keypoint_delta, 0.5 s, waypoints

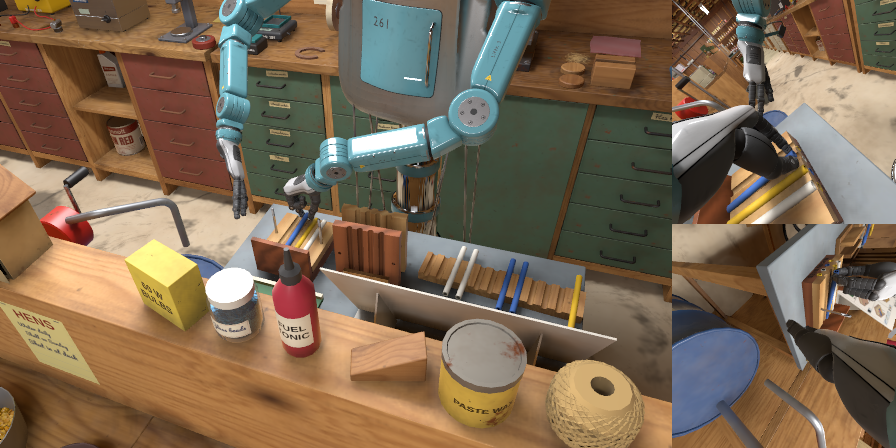R -360 762 1045, -70 60 -39, 65 31 -69, 27, tips 55 104 74, 27 143 97, 4 148 108. L -121 771 962, 3 100 7, 92 0 -40, 1, tips 16 -35 124, 16 -58 126, 7 -45 63. Base. Camera 835, -4 64 77, 100 6 0

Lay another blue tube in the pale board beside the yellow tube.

R500500500497499503503501497t500500500i500500500m500505494 L500500500506500497494500502t500504500i500497499m500500501 B500500500
